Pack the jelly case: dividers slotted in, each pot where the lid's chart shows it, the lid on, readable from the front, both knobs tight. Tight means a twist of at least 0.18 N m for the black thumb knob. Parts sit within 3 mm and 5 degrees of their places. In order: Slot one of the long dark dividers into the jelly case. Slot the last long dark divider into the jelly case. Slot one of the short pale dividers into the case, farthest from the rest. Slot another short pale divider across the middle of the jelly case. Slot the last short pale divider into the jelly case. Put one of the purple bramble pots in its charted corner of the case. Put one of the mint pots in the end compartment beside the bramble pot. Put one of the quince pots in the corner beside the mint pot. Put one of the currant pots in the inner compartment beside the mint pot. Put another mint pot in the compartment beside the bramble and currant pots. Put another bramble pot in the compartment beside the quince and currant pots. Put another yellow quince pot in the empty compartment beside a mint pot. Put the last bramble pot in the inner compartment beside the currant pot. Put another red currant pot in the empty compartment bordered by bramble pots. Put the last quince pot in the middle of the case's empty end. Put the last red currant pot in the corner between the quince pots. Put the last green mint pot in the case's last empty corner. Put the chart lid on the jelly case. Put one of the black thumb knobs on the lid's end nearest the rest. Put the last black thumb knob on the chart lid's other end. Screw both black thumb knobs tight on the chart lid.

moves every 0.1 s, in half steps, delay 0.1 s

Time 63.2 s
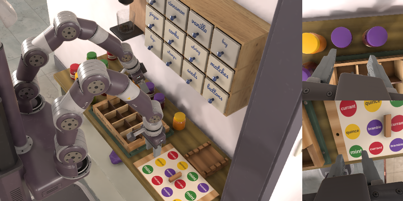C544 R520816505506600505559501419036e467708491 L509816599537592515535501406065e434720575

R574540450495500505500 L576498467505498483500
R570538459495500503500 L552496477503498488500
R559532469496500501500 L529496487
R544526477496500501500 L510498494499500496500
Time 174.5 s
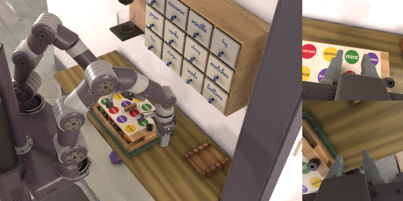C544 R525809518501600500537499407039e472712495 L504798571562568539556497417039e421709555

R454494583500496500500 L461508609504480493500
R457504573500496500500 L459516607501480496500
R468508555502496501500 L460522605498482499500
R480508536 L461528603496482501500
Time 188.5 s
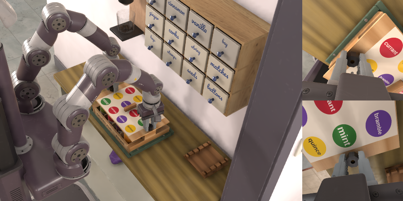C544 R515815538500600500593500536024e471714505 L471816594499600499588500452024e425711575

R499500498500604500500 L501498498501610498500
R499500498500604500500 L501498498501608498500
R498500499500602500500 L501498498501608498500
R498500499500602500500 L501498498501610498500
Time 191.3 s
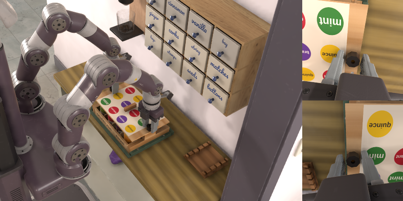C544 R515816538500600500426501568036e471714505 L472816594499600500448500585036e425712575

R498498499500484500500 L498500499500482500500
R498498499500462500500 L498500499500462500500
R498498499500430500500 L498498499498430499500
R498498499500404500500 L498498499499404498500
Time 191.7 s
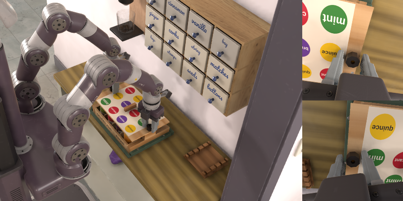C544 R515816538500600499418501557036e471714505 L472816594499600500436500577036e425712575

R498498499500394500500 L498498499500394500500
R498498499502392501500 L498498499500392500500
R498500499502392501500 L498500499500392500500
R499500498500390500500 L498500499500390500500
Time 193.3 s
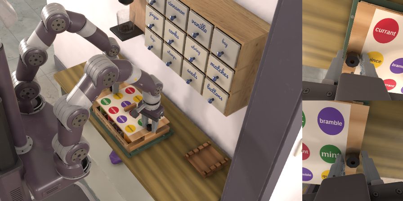C544 R515816538501600500587499451036e471714505 L471816594500600500571500430036e424712575

R499498498500392500500 L500498500498392499500
R498498499500392500500 L498498499500392500500
R498498499500390500500 L499498498500390500500
R498498499500390500500 L499500498500390500500
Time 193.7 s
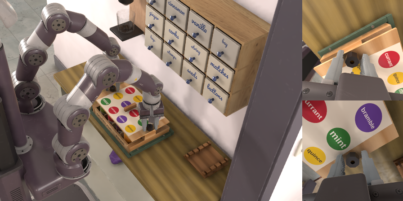C544 R515816538500600500595500531036e471714505 L472816595500600500600500504036e424712575

R498498499500392500500 L498500499500392500500
R498498499501392498500 L498498499500392500500
R498498499501392498500 L498498499500392500500
R499498498500402500500 L498498499500402500500
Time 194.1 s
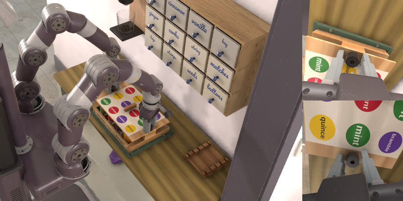C544 R515816538501600500542500591036e471714505 L472816594499600500564501576036e424712575

R501500498500440500500 L498498499501440498500
R500500500
L498498499500498500500
hold
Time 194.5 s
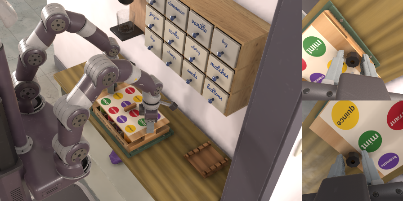C544 R515816538501600500496500600036e471714505 L472816594500600500523500597036e424712575

hold
R498498499500500500494 L499500498500502500494
hold
R498498499500500500494 L498498499
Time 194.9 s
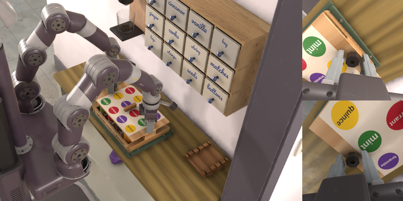C544 R515816538501600500496500600032e471714505 L472816594500600500523500597035e424712575

L498498499500500500494
R498498499500500500494
L498498499500500500494
hold
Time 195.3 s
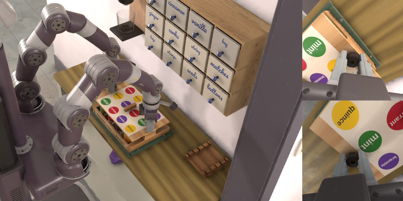C544 R515816538501600499496501600024e471714505 L472816594500600500524500597025e424712575

L499498498500500500494
R498498499502510501494 L499498498500510500500
R498498499502548501500 L499498498500546500500
R498498499500586500500 L499498498500584500500
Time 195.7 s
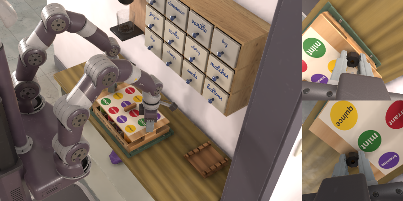C544 R515816538501600500504500600024e471714505 L472816594499600500531500595024e424712575

R498498499500600500500 L499498498500602500500
R498498499500602500500 L498498499500604500500
R498498499500604500500 L498498499500604500500
R500498500500604500500 L498500499500604500500
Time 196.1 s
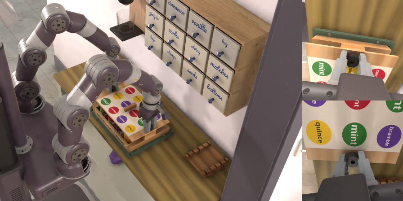C544 R515816537500600500571500570024e471714505 L472816594499600499587501548024e424712575

R500498500500604500500 L498500499500604500500
R500498500500604500500 L498500499501604498500
R500498500500604500500 L499500498501604498500
R500498500500604500500 L499500498500604500500
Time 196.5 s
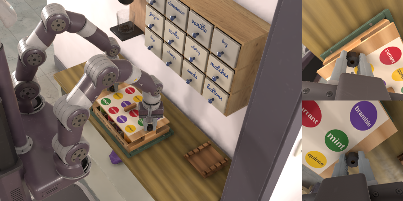C544 R515816537500600500600500500024e472714505 L472816594500600499596500473024e424712575

R500498500500604500500 L499500498500604500500
R500498500500604500500 L499500498501604498500
R500498500500604500500 L498500499501604498500
R500498500500604500500 L498500499501604498500
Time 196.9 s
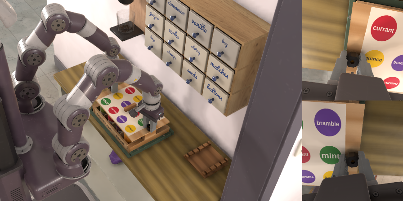C544 R515816537500600500570500429024e472714505 L472816594500600499548499413024e424712575

R500498500500604500500 L499500498502604501500
R500498500500602500500 L499500498502604501500
R500498500500602500500 L499500498501604498500
R500498500500604500500e502502501 L499500498501604498500e504494501
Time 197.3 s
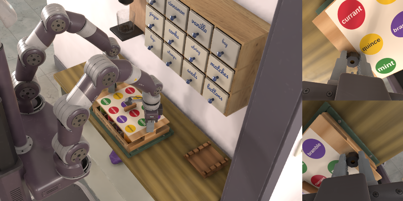C544 R514816538501600500500500400024e471714505 L472816594499600499472499404024e424712575

R500498500500604500500 L499500498500604500500
R500498500500604500500 L499500498502602501500
R500498500500604500500 L499500498502604499500
R500498500500604500500 L499500498501604498500
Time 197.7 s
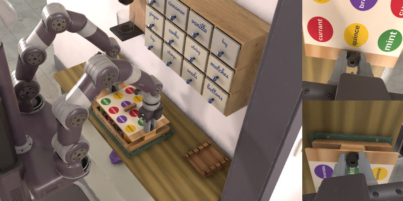C544 R515816538501600500423501437024e471714505 L472816594500600500408499460024e425712575

R500498500500604500500 L499500498500604500500
R500498500500604500500 L499500498500604500500
R500498500500604500500 L499500498501604498500
R500498500500602500500 L499500498501604498500
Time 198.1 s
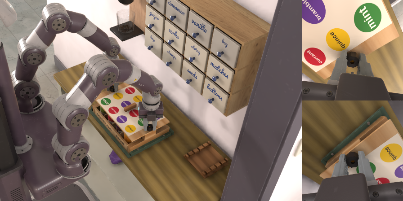C544 R515816538501600500400501500024e471714505 L472816594499600499404500527024e425712575

R500498500500604500500 L499500498501604498500
R498498499500594500500 L499500498501594498500
R498498499500556500500 L499500498500556500500
hold
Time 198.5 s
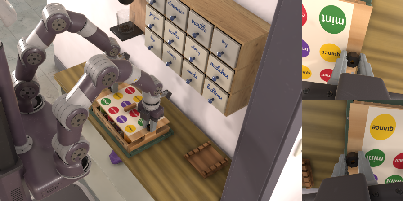C544 R515816538501600500424501565024e471714505 L472816594499600499445500583024e425712575

L499500498501502498500
R498498499500500500500
hold
R498498499500500500512 L499500498500500500512
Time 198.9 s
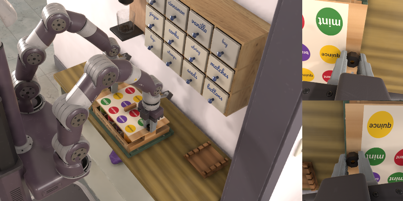C544 R515816538501600500426501567024e471714505 L472816594500600500448500585024e424712575

hold
hold
hold
R500500500500496500500 L498498499500494500500
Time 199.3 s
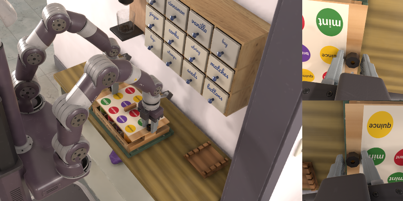C544 R515816538501600500426501567036e471714505 L472817594499600499448500586036e425712575

R500500500500484500500 L498498499500482500500
R499498498500464500500 L498498499500464500500
R499498498500430500500 L498498499500430500500
R498498499500404500500 L498498499500402500500
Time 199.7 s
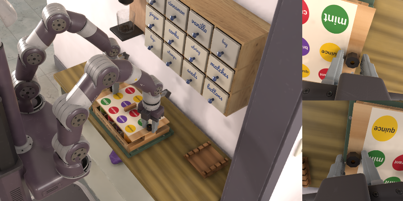C544 R515816538501600500414501551036e472714505 L471816594499600499431500573036e424712575

R498498499500394500500 L500498500500394500500
R498498499500390500500 L500498500500392500500
R498498499500390500500 L498498499500390500500
R498498499500392500500 L498498499500390500500
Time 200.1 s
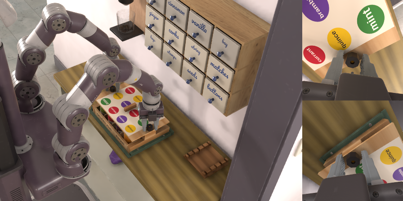C544 R515816538501600500404501473036e472714505 L472816594500600499400500501036e424712575

R498498499500392500500 L498500499500392500500
R498498499500392500500 L498500499500392500500
R498498499500390500500 L498498499498392499500
R498498499500390500500 L498498499498390499500
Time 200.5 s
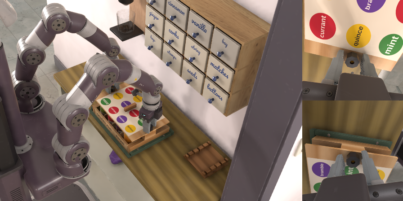C544 R515816538501600500454500411036e471714505 L472816594500600500431500427036e424712575

R500498500500392500500 L498498499500390500500
R500500500500392500500 L498498499500392500500
R499500498500390500500 L501498498500392500500
R499498498500392500500 L500498500498392499500
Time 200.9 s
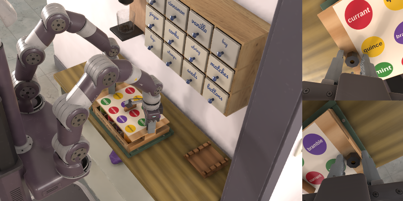C544 R515816538501600500534500406036e472714505 L471816594500600500507500400036e424712575

R498498499500392500500 L498498499498390499500
R498498499500392500500 L498498499500390500500
R498498499500390500500 L498498499500390500500
R498498499500390500500 L498498499498392499500
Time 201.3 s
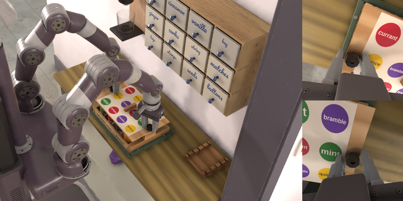C544 R515816538500600500592500461036e472714505 L472816594500600500578500437036e424712575

R498498499500390500500 L498500499498392499500
R498498499501392498500 L499500498500392500500
R498500499501392498500 L499498498500392500500
R498500499500392500500 L498498499500392500500
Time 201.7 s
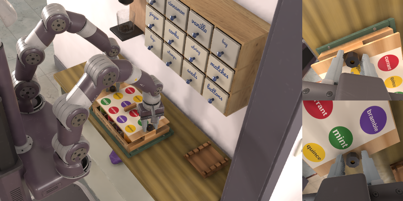C544 R515816538501600500591499541036e472714505 L472816594500600500599500515036e424712575

R498498499500392500500 L498498499498390499500
R500498500501392498500 L498498499498390499500
R498498499501392498500 L498498499500392500500
R498498499500400500500 L498498499500402500500
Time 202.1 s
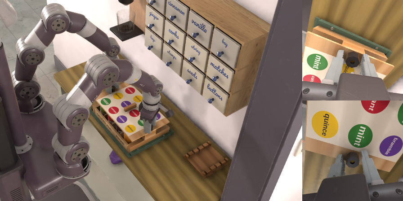C544 R515816538501600500532500595036e472714505 L471816594500600499556501583036e424712575

R499498498500440500500 L498498499500440500500
hold
R498498499500498500500
hold
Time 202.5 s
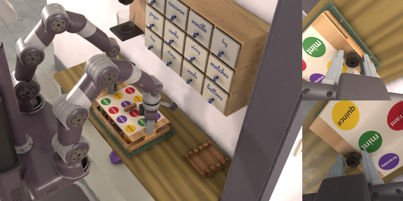C544 R515816538500600500496500600036e472714505 L471816594500600499523501597036e424712575

R500498500500500500494 L498500499500500500494
hold
R498498499500502500494 L501498498500500500494
hold
R498498499500500500494 L498498499500500500494
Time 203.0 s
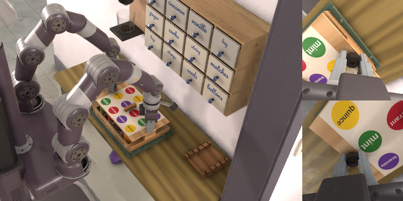C544 R515816538500600500496500600025e472714505 L472816594499600499523501597026e424712575

hold
R498498499501500498494
hold
R498498499500510500500 L498498499500510500494
R498500499500548500500 L498498499500548500500
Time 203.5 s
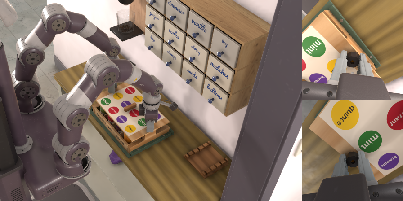C544 R515816538501600500496500600024e472714505 L472816594499600500523501597024e424712575

R498500499500584500500 L498498499500586500500
R498500499500600500500 L498498499501600498500
R498500499500604500500 L498498499501604498500
R498500499500606500500 L498498499500604500500
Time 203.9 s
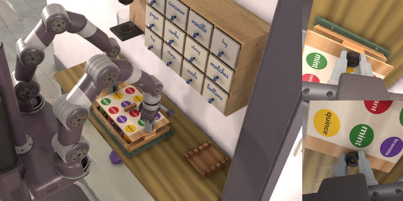C544 R515816537501600500556500583024e472714505 L472816594500600499576501565024e424712575

R498500501500604500500 L498498499500604500500
R498500501500604500500 L498498499501604498500
R498500501500604500500 L498498499501604498500
R499500502500604500500 L498498499502604499500
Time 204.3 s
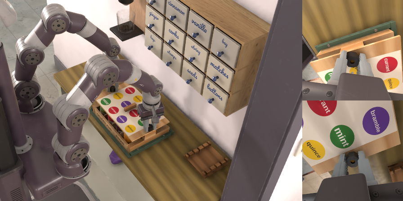C544 R515816537501600500596499528024e472714505 L472816594500600499600500502024e424713575

R499500502500604500500 L498498499502604499500
R499500502500604500500 L498498499500602500500
R499500502500604500500 L498500499500604500500
R500500500500604500500 L498500499500604500500
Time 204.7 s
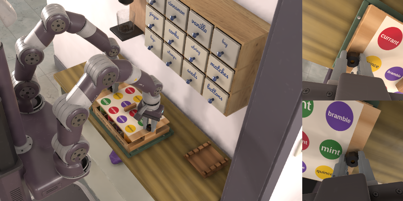C544 R514816537501600500588499452024e472714505 L471816594500600499572500431024e424713575

R500500500500604500500 L500500500500604500500
R500500500500604500500 L500500500500604500500
R500500500500604500500 L500500500501604498500
R500500500500604500500 L498500499501602498500
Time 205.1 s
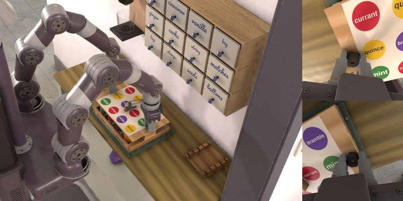C544 R514816537501600500528500404024e472714506 L471816594499600499502499400024e424713575

R500500500500604500500 L498500499502604499500
R500500500500604500500 L499500498502604499500
R500500500500602500500 L499500498502602501500
R501500498500604500500 L499500498500604500500
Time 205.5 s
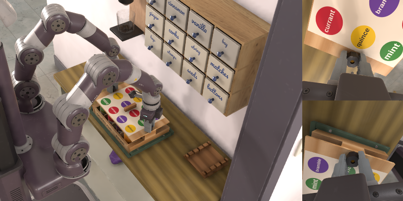C544 R514816538501600500452500412024e472714506 L471817594500600499431499428024e424713575

R501500498500604500500 L499500498500604500500
R501500498500602500500e502502501 L499500498501604498500e504494501
R501500498500604500500 L499500498501604498500
R501500498500606500500 L499500498501604498500
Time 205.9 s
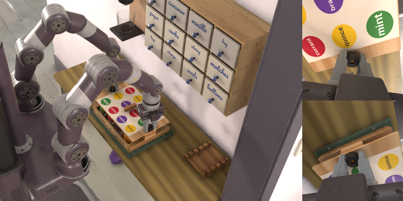C544 R515816538501600500404501471024e472714506 L472817595500600499400500498024e424712575

R499500498500604500500 L499500498501602498500
R499500498500604500500 L499500498501604498500
R499500498500592500500 L499500498501594498500
R499500498500556500500 L499500498501556498500
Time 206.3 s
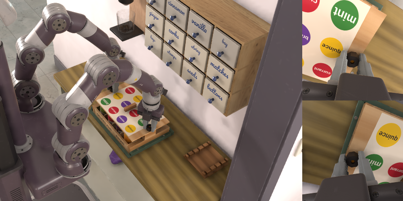C544 R515816538501600500413501549024e472714506 L472817594499600499428500569024e425712575

hold
hold
R498500499500500500512 L498500499500500500512
hold
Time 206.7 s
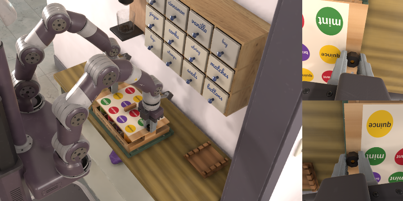C544 R515816538501600500427501569024e472714506 L472817594500600499447500585024e425712575

hold
L498498499
hold
R499498498500490500500 L499498498501490498500
R499498498500474500500 L499498498501474498500
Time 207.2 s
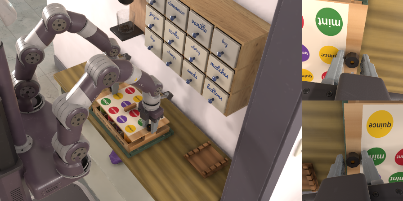C544 R515817538501600500427501569036e472714506 L471817594499600499447500585036e425712575

R498498499500450500500 L498498499500448500500
R498498499500422500500 L500498500500422500500
R500498500500406500500 L500498500500406500500
R500498500500404500500 L498498499500402500500
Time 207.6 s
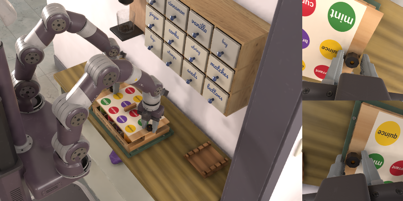C544 R515817538501600500407501537036e472714506 L471817594500600500420500560036e424712575

R498498499500402500500 L498498499500400500500
R498498499500402500500 L498498499498402499500
R498498499500404500500 L498498499498402499500
R498500499500404500500 L498500499500400500500
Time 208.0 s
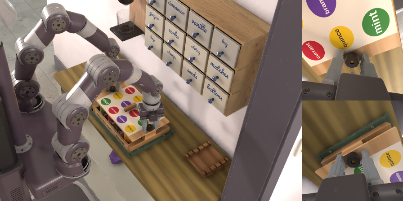C544 R515816538501600499406500465036e472714506 L471817594500600499401500489036e424712575

R498500499500402500500 L498500499499402502500
R499498498500402500500 L499498498499402502500
R499498498500404500500 L500498500500402500500
R498498499500402500500 L498498499500400500500
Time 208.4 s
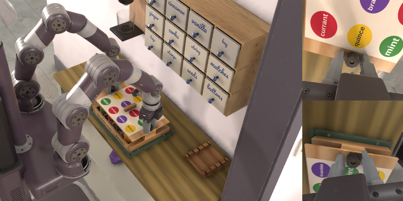C544 R515817538501600500454500411036e472714506 L471817594499600500434499425036e424712575

R498498499500428500500 L498498499498400499500
R498498499500468500500 L498498499498402499500
L498500499500402500500
L499500498500402500500
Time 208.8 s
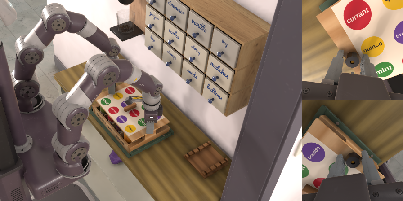C544 R515816538501600500503500400036e472714506 L472817594500600499504499400036e424712575

L499498498500426500500
L498498499500466500500
hold
hold
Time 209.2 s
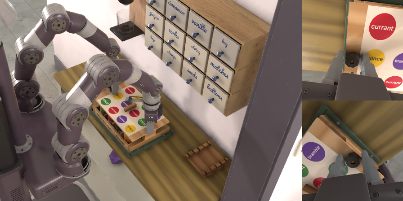C544 R515816538501600500503500400036e472714506 L472817594500600500553500415036e424712575

R498500499500500500494 L498498499500502500494
hold
hold
R498498499500500500494 L498498499500500500494
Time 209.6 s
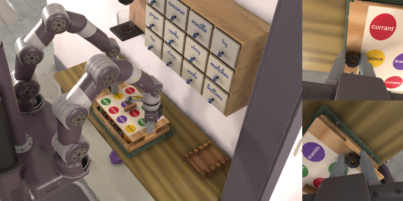C544 R515817538501600500503500400030e472714506 L471817594500600500553500415030e424712575

hold
R498498499500500500494 L498498499500500500494
hold
R498498499500500500494 L498498499500500500494
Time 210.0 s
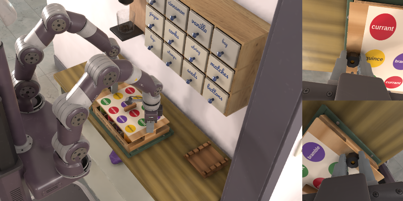C544 R515817538501600500503500400024e472714506 L471817594500600500553500415024e424712575

R498498499500510500500 L498498499500510500500
R498498499500548500500 L498500499500546500500
R498498499500586500500 L498500499500582500500
R498498499500602500500 L498500499500596500500
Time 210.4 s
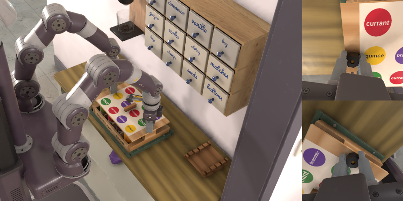C544 R515817538501600500469500405024e472714506 L471817594499600500522500402024e424712575

R498498499500606500500 L499500498500598500500
R500498500500606500500 L499500498500600500500
R500498500500606500500 L499500498501600498500
R500498500500606500500 L499500498501600498500
